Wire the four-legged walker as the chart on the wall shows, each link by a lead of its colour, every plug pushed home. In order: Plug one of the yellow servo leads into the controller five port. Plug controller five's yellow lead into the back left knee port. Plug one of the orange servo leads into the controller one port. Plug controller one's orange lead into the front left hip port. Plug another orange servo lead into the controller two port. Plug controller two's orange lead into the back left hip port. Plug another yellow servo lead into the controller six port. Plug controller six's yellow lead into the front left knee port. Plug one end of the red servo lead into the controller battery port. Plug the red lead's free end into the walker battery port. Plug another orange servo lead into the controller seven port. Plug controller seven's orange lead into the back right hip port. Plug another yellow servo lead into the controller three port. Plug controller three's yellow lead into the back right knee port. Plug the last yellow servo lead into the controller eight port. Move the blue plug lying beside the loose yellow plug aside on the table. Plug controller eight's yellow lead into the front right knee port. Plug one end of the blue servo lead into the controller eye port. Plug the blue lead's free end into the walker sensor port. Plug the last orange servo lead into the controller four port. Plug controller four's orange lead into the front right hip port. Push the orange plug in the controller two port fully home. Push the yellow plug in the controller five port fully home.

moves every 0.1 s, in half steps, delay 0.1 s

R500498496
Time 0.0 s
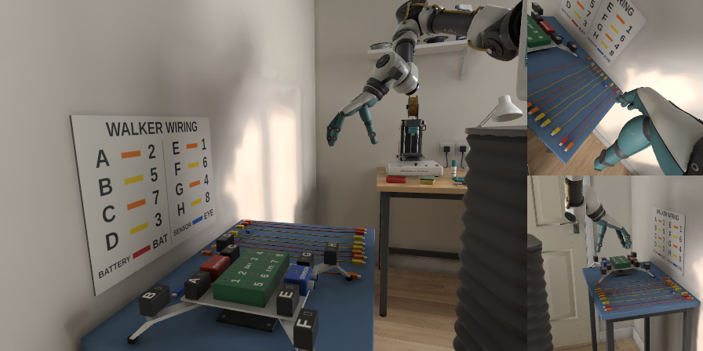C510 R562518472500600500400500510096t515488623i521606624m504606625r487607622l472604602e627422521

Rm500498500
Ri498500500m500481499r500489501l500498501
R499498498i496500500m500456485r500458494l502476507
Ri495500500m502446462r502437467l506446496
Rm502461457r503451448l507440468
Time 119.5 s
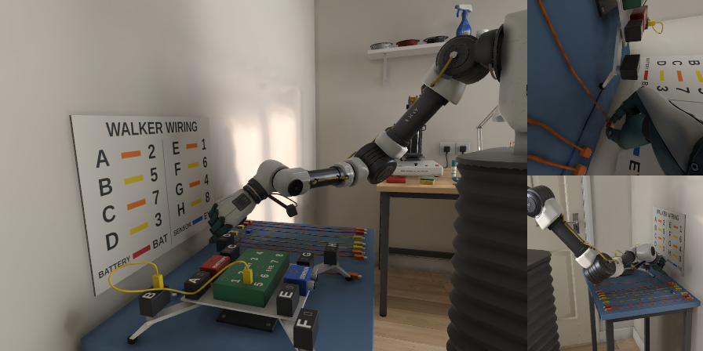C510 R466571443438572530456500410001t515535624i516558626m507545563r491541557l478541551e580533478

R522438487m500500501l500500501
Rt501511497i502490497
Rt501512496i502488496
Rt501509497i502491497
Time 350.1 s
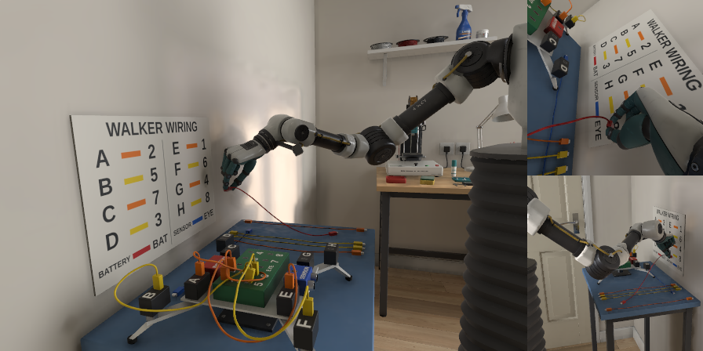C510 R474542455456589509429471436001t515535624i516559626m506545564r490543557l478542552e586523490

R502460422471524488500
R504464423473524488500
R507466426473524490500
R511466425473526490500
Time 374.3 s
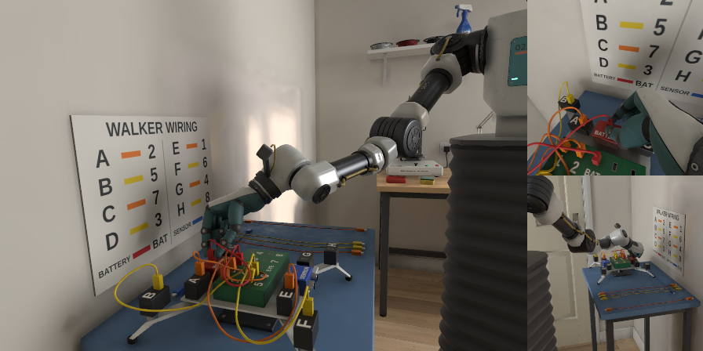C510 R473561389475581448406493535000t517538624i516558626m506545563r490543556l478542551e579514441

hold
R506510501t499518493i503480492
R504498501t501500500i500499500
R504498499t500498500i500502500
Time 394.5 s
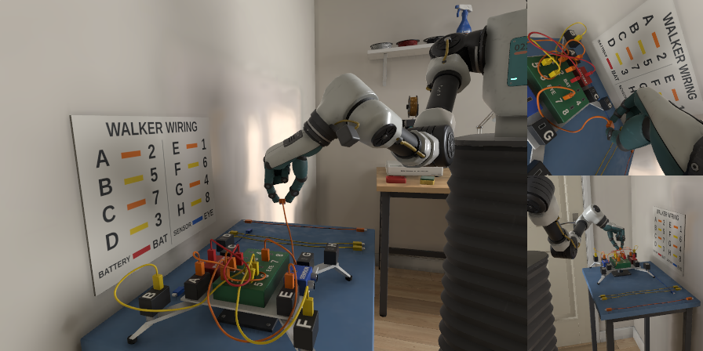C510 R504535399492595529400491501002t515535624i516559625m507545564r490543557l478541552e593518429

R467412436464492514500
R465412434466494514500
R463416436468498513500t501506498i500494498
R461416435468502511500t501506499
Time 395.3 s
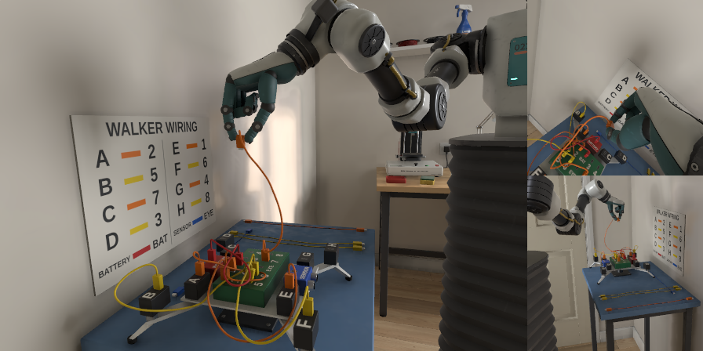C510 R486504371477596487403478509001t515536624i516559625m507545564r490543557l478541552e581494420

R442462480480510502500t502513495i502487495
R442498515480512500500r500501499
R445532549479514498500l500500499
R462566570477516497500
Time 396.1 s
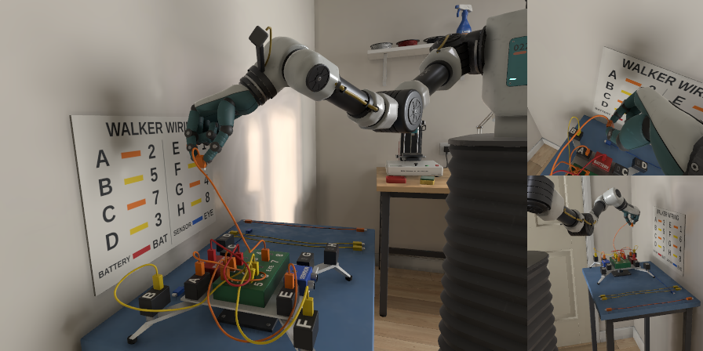C510 R472517384476590464406487531002t516536624i516560625m507545563r490543556l478541551e574499430

R520600553481510496500t500505499i500494498
R521600547483508496500
R522602544483508498500
R520592533488504501500
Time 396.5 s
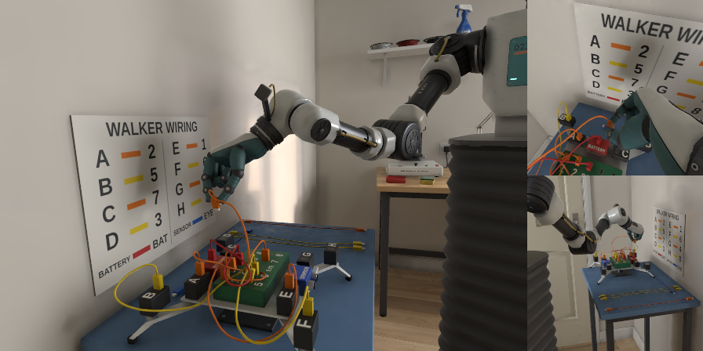C510 R475538394476586454408495539002t515535624i516559625m507545564r490542557l478541551e579515442

R515578523490502502500
R511554512
R505532505
R504512499
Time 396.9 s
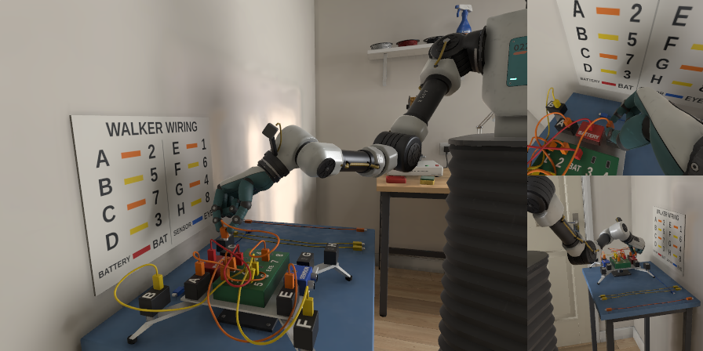C510 R477553399474583450409496541002t515535624i516559625m507545564r490542557l478541551e584523449

hold
hold
hold
hold
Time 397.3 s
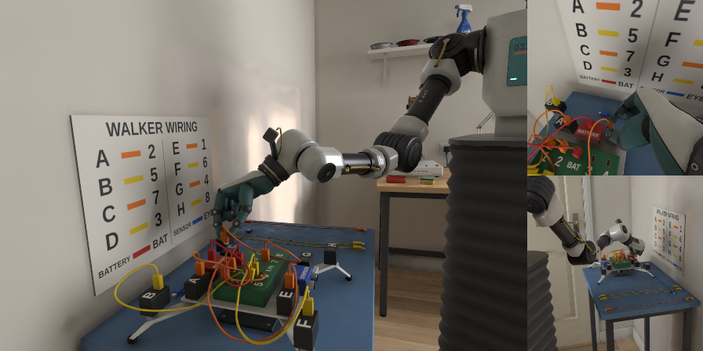C510 R478555398474583450409496541002t515535624i516559625m507545564r490542557l478541551e584524449

R502498502
R502506502502496502500
R504514501503494503500
R504516501
R505512503500498502500
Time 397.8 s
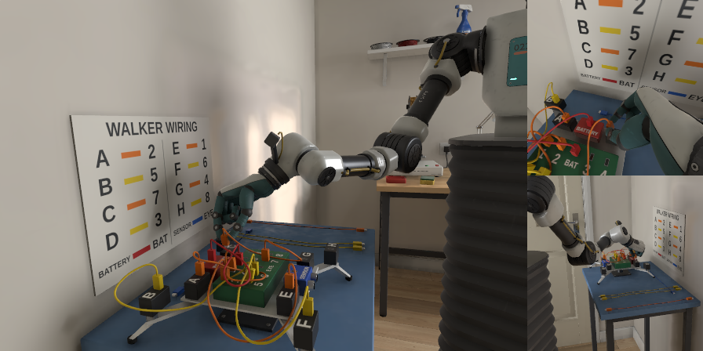C510 R478557399475583450408495538002t515535624i516559625m507545564r490542557l478541551e585524450

R505504503
R506500507t501506498i501495499
R506498507t501508497i501494498
R504500507t501510497i501492498
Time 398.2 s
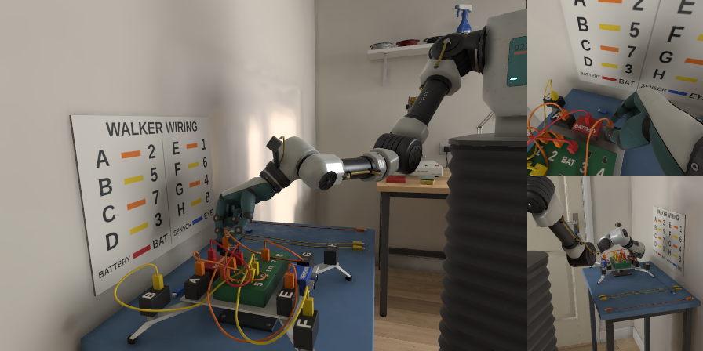C510 R478558400474583450408494538001t516536624i516560625m507545564r490542557l478541551e585525451

Rt501507498i501493498m499500499r500501499
R504498501t500506498
Rt500507498i501491497
Rt500508498i501490497
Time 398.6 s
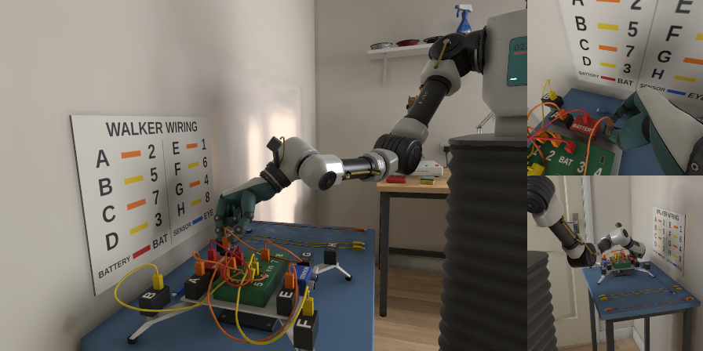C510 R478558400474583450408494538001t516536623i516560625m506545563r490543556l478541551e586525452

Rt501510497i502488496
Rt501517493i503483493
Rt502522491i504479491
Rt501518493i503482493
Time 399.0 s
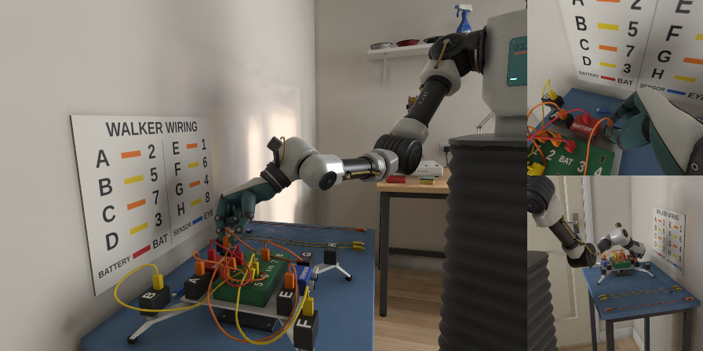C510 R478558400475583450408494538000t516537623i517559625m506545563r490543556l478541551e586525452

Rt500511496i501489496l500501499
Rt501509497i500490497
Rt501512496i502488496
Rt501515495i502485495
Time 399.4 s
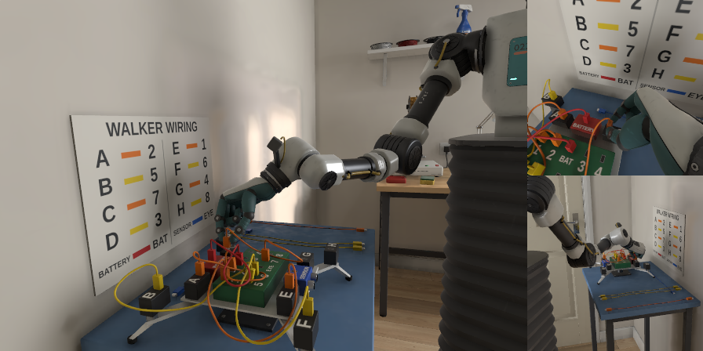C510 R478558400475583450408494538001t516536623i516559625m506545563r490543556l478542551e586525452

Rt502518493i503481492
Rt502520492i503479491
Rt502521492i504478491
hold
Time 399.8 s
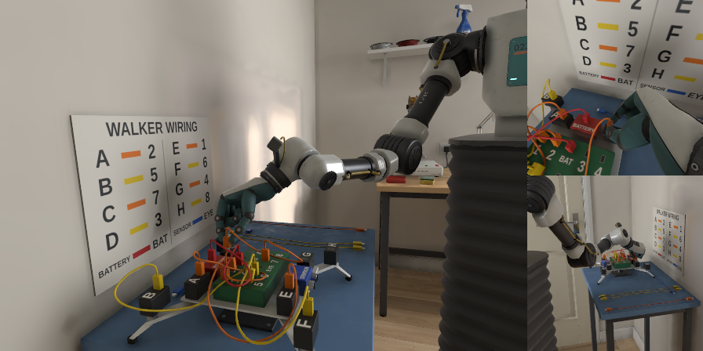C510 R478558400475583450408494538000t515537623i516559625m506544563r490543556l478542551e586525452

Rt503521491i504479491
Rt503524490i504476489
Rt503526488i504473487
Rt503523490i504476489
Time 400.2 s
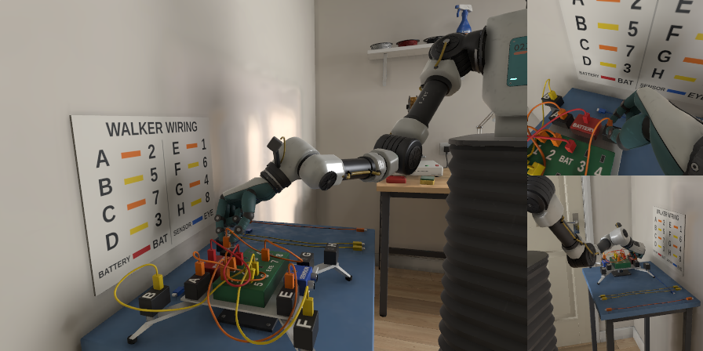C510 R478558400475583450408494538000t516537623i517559625m506544563r490543556l478542551e586525452

R502502500501500504500t503526488i504473487
R504506499504498507500t503523490i505476489
R506510501504494507500t503526488i505473487
R506514501501492504500t504529486i506470485
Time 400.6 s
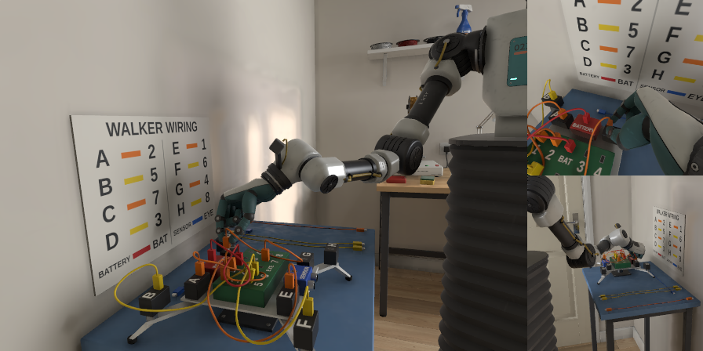C510 R478559400472583451407491537000t516537623i516559625m506544563r490543556l478542551e586526452

R504518499500492500500t503530485i506469484
R504522499502492500500t503530485
R504524499
R504524499502498498500i506469483
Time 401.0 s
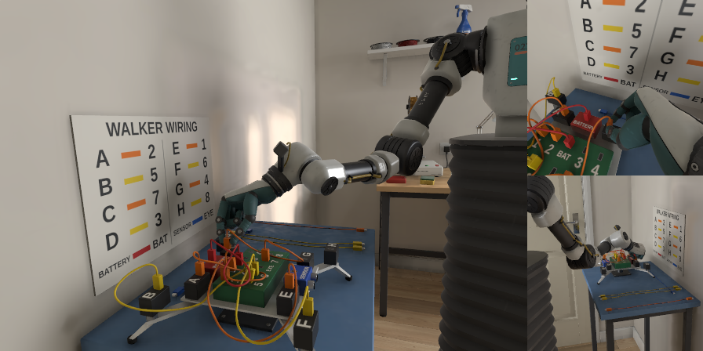C510 R479560400473582450406489532000t517538623i516559625m506544563r490543556l478542551e587527453

R505524497
hold
hold
R504508499t501524489i505474488
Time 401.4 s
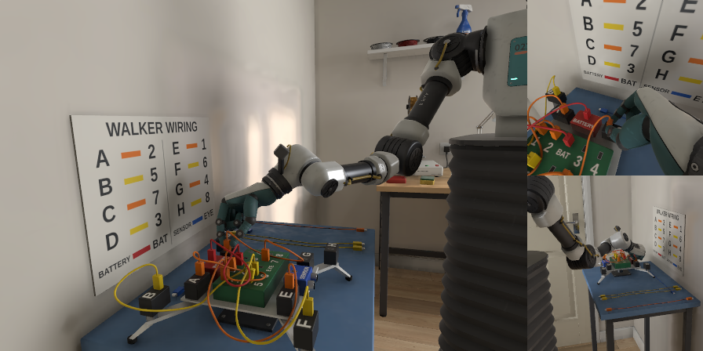C510 R479561400473582449406489531000t517538623i516559625m506544563r490543556l478542551e587527453

R502500500t500509497i502490497
R502498498t500499500i500501500
R502496500t500499500
R505488503i499501500
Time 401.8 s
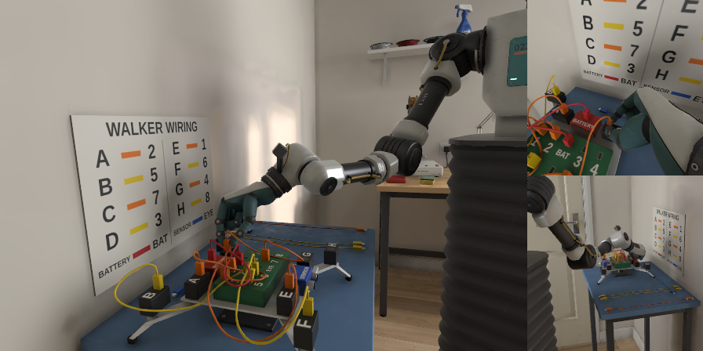C510 R479561400474583450406490531002t517536623i516561625m506545563r490543556l478542551e586527453

R507474511502498502500
R511464530511490506500
R512458546521482510500
R515468556527476512500t499498500i500499500m500500503r500498503l500498503
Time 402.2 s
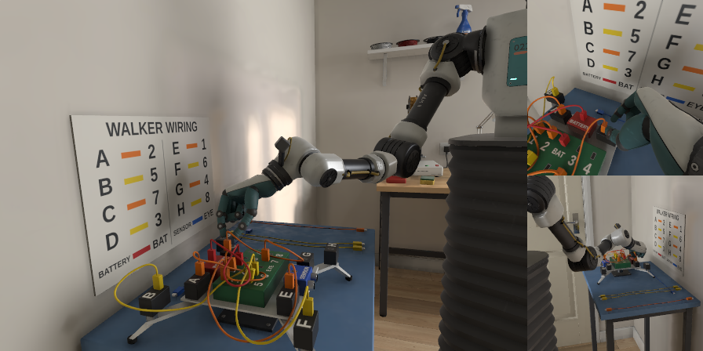C510 R480556404475584453405486527002t517536623i515561625m506545563r490543556l478542551e587528456

R514478552529474512500t498497501m500499504r500499503l500499503
R513488550529474512500t498497501i500501500m500499508r500498506l501498506
R513490548529474512500t499498501i500501500r500499504l501499503
R512494546527476512500
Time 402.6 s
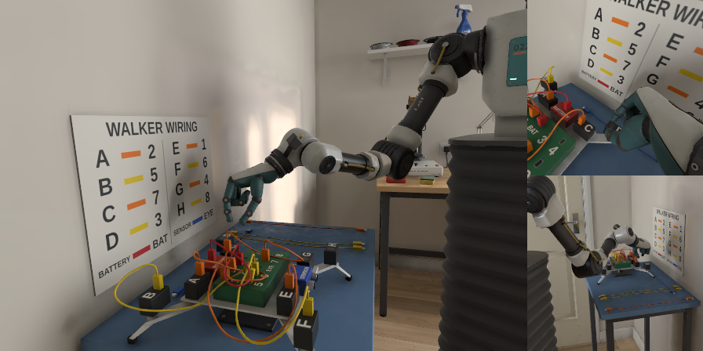C510 R482553416474591466403475505004t516533624i516562625m506543569r490541561l478540555e588531467

R510496545527476512500m500500502r500500502l500500502
R510498543529476512500m500500502
R509498541529476512500m500500502r500500502
R511498541529476512500m500500502r500500502l500500502
